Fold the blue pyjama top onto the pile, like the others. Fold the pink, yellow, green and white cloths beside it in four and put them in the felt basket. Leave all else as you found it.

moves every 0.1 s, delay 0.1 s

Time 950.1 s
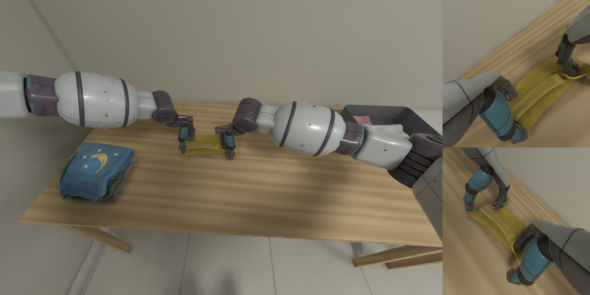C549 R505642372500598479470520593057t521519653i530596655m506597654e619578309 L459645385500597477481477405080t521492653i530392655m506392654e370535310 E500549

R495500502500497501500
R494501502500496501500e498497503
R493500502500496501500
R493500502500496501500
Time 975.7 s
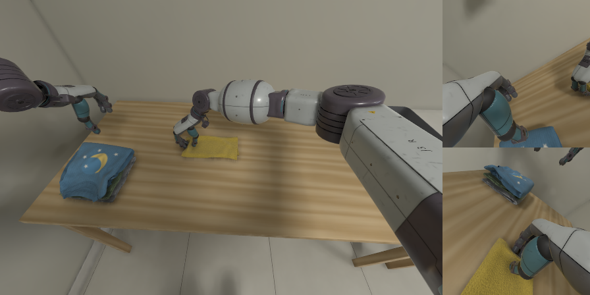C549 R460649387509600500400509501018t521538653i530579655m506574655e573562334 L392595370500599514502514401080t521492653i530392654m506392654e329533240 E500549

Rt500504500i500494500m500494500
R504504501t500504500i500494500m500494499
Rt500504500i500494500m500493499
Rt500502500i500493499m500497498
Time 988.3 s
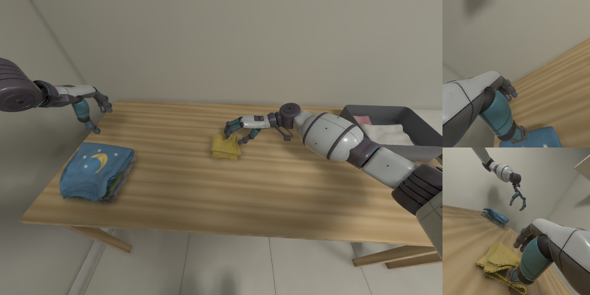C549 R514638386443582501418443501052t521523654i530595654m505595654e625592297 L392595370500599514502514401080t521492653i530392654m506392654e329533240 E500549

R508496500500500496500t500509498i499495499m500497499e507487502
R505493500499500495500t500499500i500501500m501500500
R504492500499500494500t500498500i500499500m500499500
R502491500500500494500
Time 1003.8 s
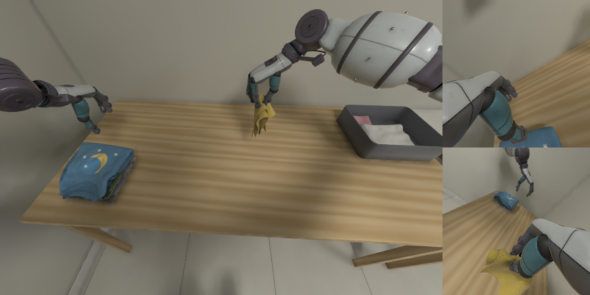C549 R535590388500600500400500504005t522538654i531564655m506563656e633542306 L392595370500599514502514401080t521492653i530392654m506392654e329533240 E500549

R522486502
R521486504e506493494
R521486505e505492495
R522486506e504493496
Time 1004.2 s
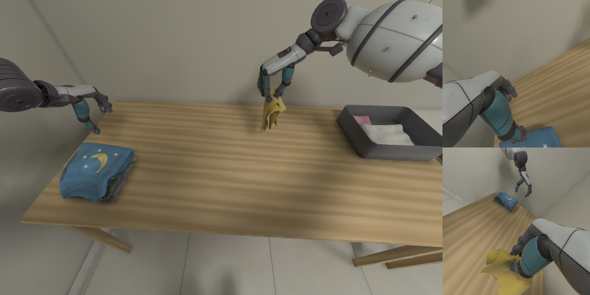C549 R544584389500600500400500504005t522538654i531564655m506563656e636540303 L392595370500599514502514401080t521492653i530392654m506392654e329533240 E500549

R522487506e504495496
R522486507e503495497
R522487507e502495498
R522486509e501494499
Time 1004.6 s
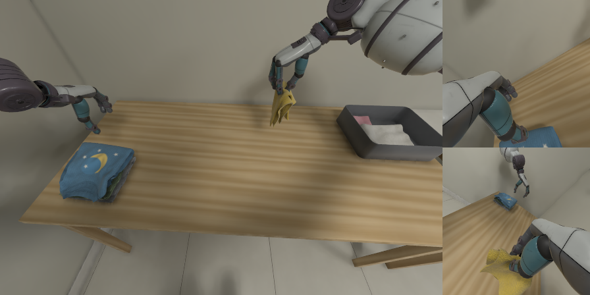C549 R553578392500600500400500504005t522538654i531564655m506563656e638538302 L392595370500599514502514401080t521492653i530392654m506392654e329533240 E500549

R522487509e500495500
R522488509e500495500
R521488510500500500500
R517491508
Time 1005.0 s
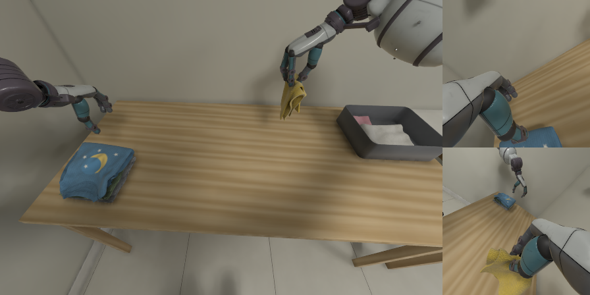C549 R563573396500600500400500504005t522538654i531564655m506563656e639535301 L392595370500599514502514401080t521492653i530392654m506392654e329533240 E500549

R512492506
R507496503
hold
hold
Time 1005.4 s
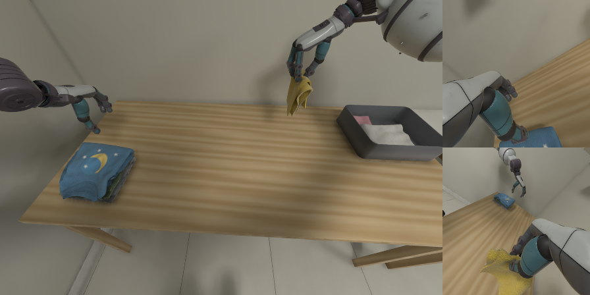C549 R568570398500600500400500504005t522538654i531564655m506563656e638534302 L392595370500599514502514401080t521492653i530392654m506392654e329533240 E500549

hold
hold
hold
hold
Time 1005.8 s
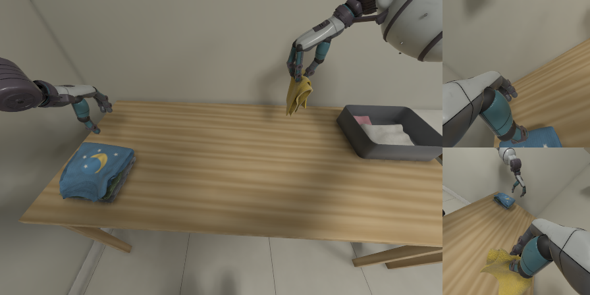C549 R567570398500600500400500504005t522538654i531564655m506563656e638534302 L392595370500599514502514401080t521492653i530392654m506392654e329533240 E500549

hold
hold
B500499500
B500497500
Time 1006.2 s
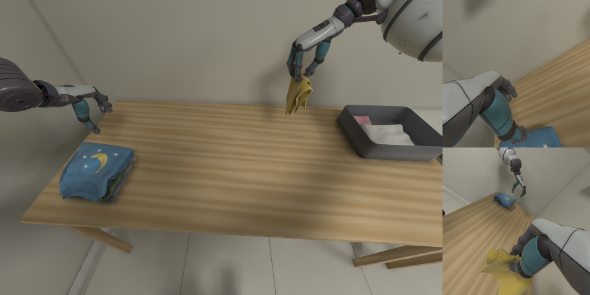C549 R567570398500600500400500504005t522538654i531564655m506563656e638534302 L392595370500599514502514401080t521492653i530392654m506392654e329533240 E500549

B500494500
B500492500
B500489500
B499487500
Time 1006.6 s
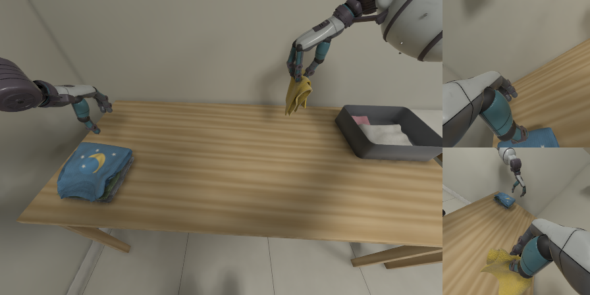C549 R567570398500600500400500504005t522538654i531564655m506563656e638534302 L392595370500599514502514401080t521492653i530392654m506392654e328533240 E500549

B499484500
B499482500
B500479500
B500477500
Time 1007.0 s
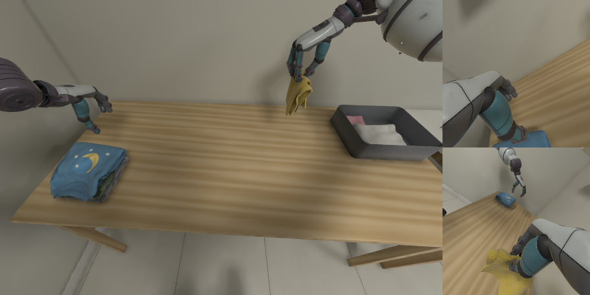C549 R568570398500600500400500504005t522538654i531564655m506563656e637534302 L392595370500599514502514401080t521492653i530392654m506392654e328533240 E500549

B499475501
B499473501
B499471500
B499469500
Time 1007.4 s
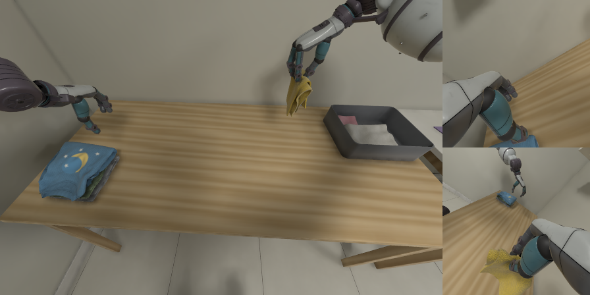C549 R568570398500600500400500504005t522538654i531564655m506563656e637534302 L392595370500599514502514401080t521492653i530392654m506392654e327533240 E500549

B499468500
B499466500
R500500500 B499465500
B499463501
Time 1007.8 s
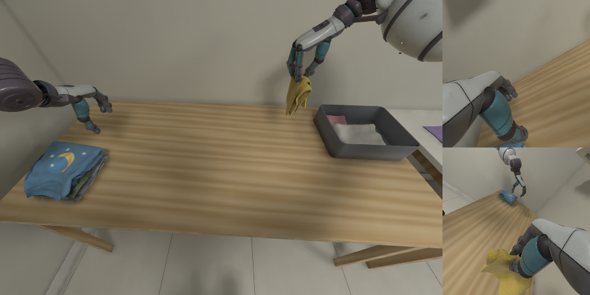C549 R568570398500600500400500504005t522538654i531564655m506563656e636534302 L392595370500599514502514401080t521492653i530392654m506392654e327533240 E500549

B499462501
B499461500
B499461500
B499460500
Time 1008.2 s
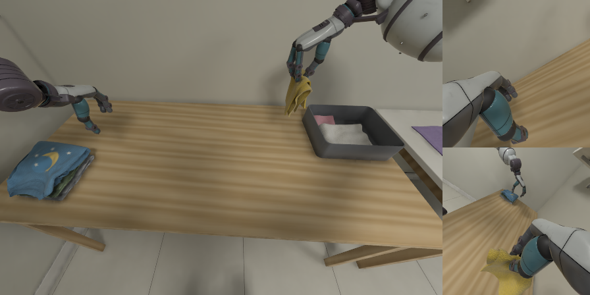C549 R567570398500600500400500504005t522538654i531564655m506563656e636534302 L392595370500599514502514401080t521492653i530392654m506392654e327533240 E500549

B499460501
B498459501
B498459501
B499459500
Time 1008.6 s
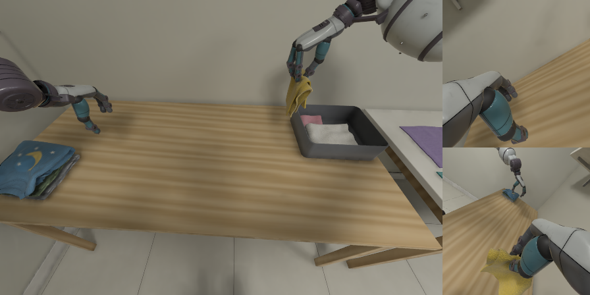C549 R567570398500600500400500504005t522538654i531564655m506563656e636534301 L392595370500599514502514401080t521492653i530392654m506392654e327533240 E500549

B499460500
B499460500
B499460500
B499461500
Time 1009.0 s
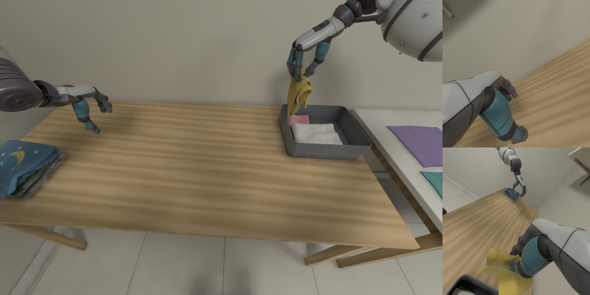C549 R567570398500600500400500504005t522538654i531564655m506563656e636534301 L392595370500599514502514401080t521492653i530392654m506392654e326533239 E500549

B499462501
B499464501
B499465500
B499466500
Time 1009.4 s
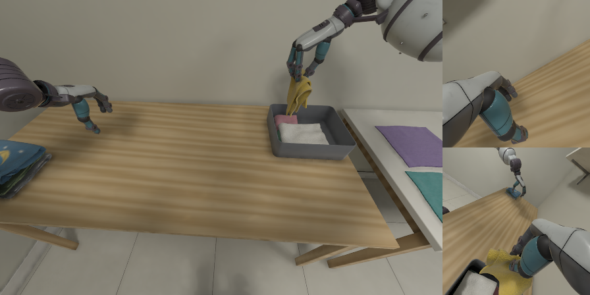C549 R567570398500600500400500504005t522538654i531564655m506563656e636534302 L391595370500599514502514401080t521492653i530392654m506392654e327533240 E500549

B499467500
B499469501
B499471500
B499473500
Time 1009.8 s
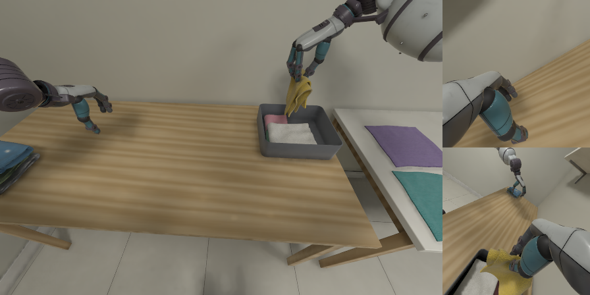C549 R567570398500600500400500504005t522538654i531564655m506563656e636534302 L391595370500599514502514401080t521492653i530392654m506392654e327533240 E500549

B499475500
B499477501
B499479500
B500482500
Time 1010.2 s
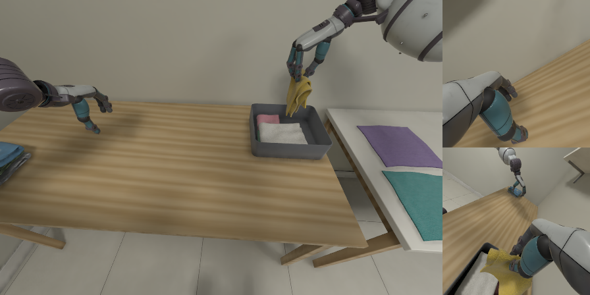C549 R567570398500600500400500504005t522538654i531564655m506563656e637534302 L392595370500599514502514401080t521492653i530392654m506392654e327533240 E500549

B500484500
B500487500
B499489500
B499492500
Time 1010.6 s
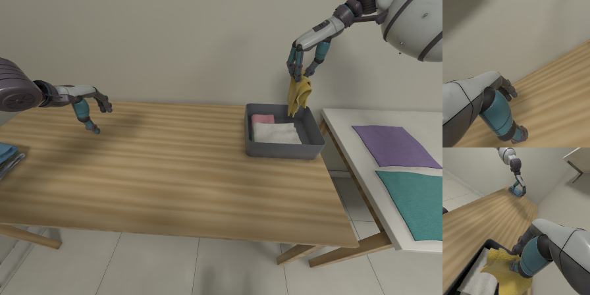C549 R567570398500600500400500504005t522538654i531564655m506563656e637534301 L391595370500599514502514401080t521492653i530392654m506392654e328533239 E500549

B500494500
hold
hold
hold
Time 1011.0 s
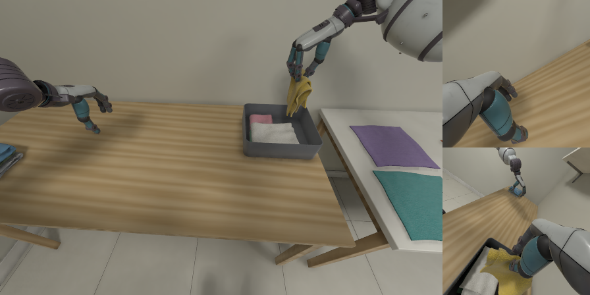C549 R567570398500600500400500504005t522538654i531564655m506563656e638534302 L391595370500599514502514401080t521492653i530392654m506392654e328533240 E500549

hold
hold
hold
hold
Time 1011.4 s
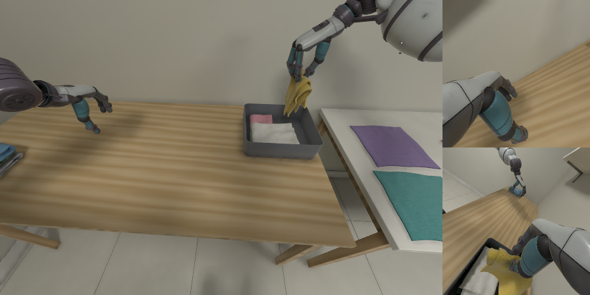C549 R567570398500600500400500504005t522538654i531564655m506563656e638534302 L392595370500599514502514401080t521492653i530392654m506392654e329533240 E500549

hold
hold
hold
hold
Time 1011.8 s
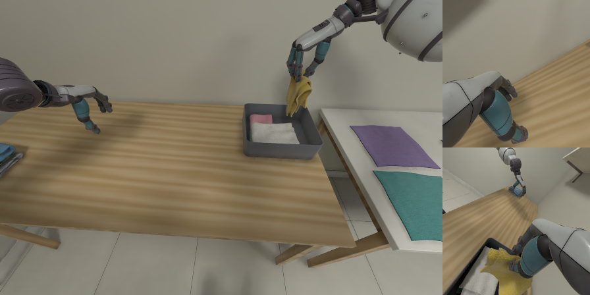C549 R567570398500600500400500504005t522538654i531564655m506563656e638534301 L392595370500599514502514401080t521492653i530392654m506392654e329533240 E500549

hold
hold
hold
hold
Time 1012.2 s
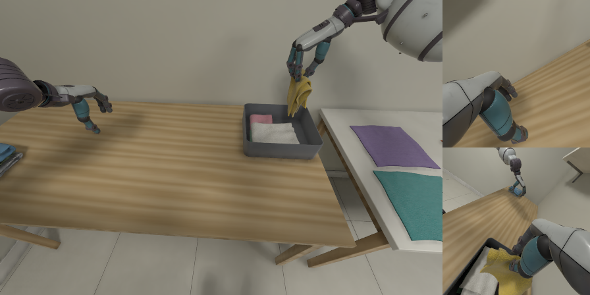C549 R567570398500600500400500504005t522538654i531564655m506563656e638534302 L392595370500599514502514401080t521492653i530392654m506392654e329533240 E500549

hold
hold
hold
hold
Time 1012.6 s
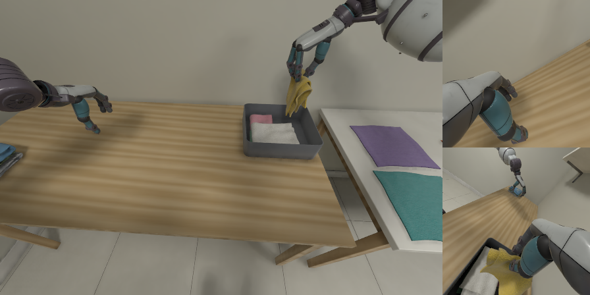C549 R567570398500600500400500504005t522538654i531564655m506563656e638534302 L392595370500599514502514401080t521492653i530392654m506392654e329533240 E500549

hold
R502502503
R503504506
R505506510
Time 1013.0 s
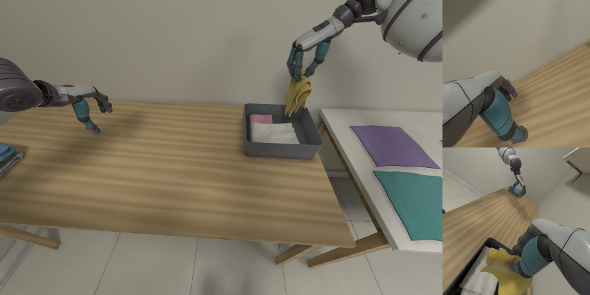C549 R568571399500600500400500504005t522538654i531564655m506563656e638535302 L392595370500599514502514401080t521492653i530392654m506392654e329533240 E500549

R507508512500500499500
R508510513
R507511513500500499500
R506511513
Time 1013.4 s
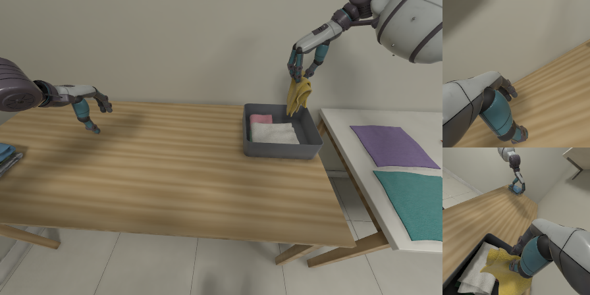C549 R571574404501600500400501504005t522538654i531564655m506563656e635536304 L392595370500599514502514401080t521492653i530392654m506392654e329533240 E500549

R506511512500500499500
R506511511
R506511511
R506511511501500499500
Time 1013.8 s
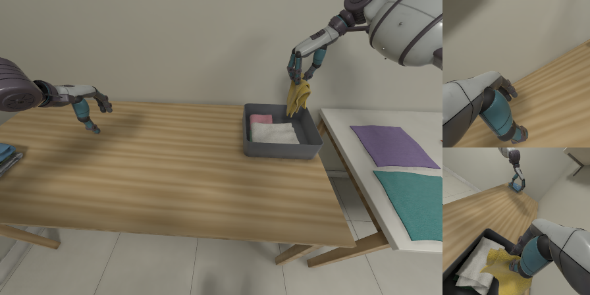C549 R573579409502600499400502504005t522538654i531564655m506563656e632538308 L392595370500599514502514401080t521492653i530392654m506392654e329533240 E500549

R506511510e494500506
R505512510500499499500e492501506
R504512510e491503507
R504514509500500499500e493503506
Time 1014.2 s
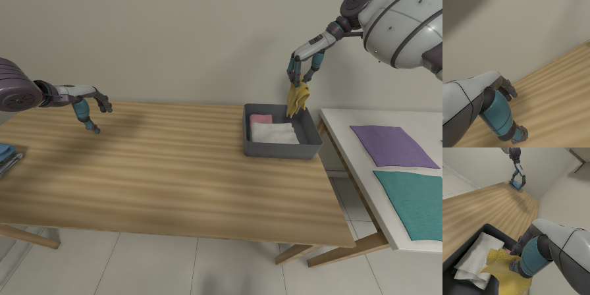C549 R576584414503600500400503503005t522538654i531564655m506563656e628539311 L392595370500599514502514401080t521492653i530392654m506392654e329533240 E500549

R505514508
R504513508500500499500
R504513508
R503514508
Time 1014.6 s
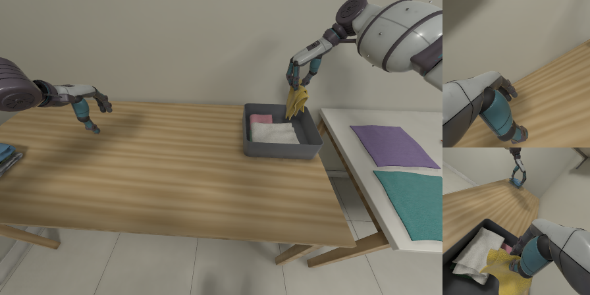C549 R577590417504600499400504503005t522538654i531564655m506563656e625540313 L392595370500599514502514401080t521492653i530392654m506392654e329533240 E500549

R503516507501500499500
R503516507
R504516506500500499500
R503512505
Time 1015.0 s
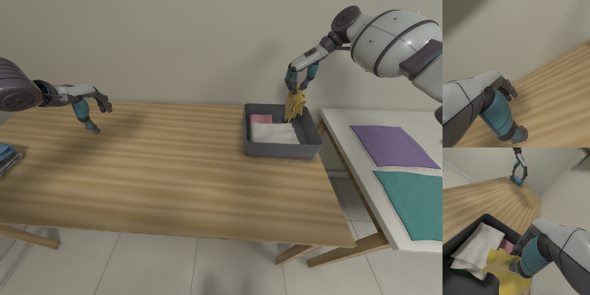C549 R579596420504600500400504503005t522538654i531564655m506563656e622543315 L392595370500599514502514401080t521492653i530392654m506392654e329533240 E500549

R501509504
hold
R500502500
hold
